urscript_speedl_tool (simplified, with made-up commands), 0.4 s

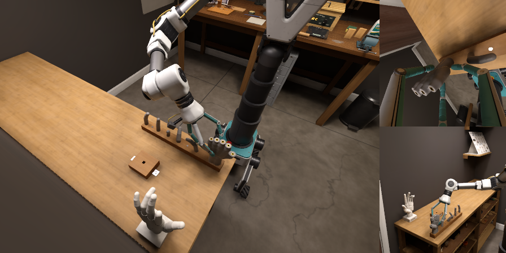R 104 557 371, 50 81 -31, 11 29 95, 52, tips 0 -32 200, 28 16 200, -28 16 200. Base. Camera 653, 3 76 65, 100 -3 0

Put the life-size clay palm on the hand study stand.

speedl(in_tool([0.002, 0.004, 0.003, 0.00, 0.00, 0.00]), a=5)
rq_move(192)
set_thumb([0.000, 0.012, 0.000])
set_index([-0.013, -0.008, 0.000])
set_middle([0.013, -0.008, 0.000])
set_base([0.000, 0.000, 0.000])
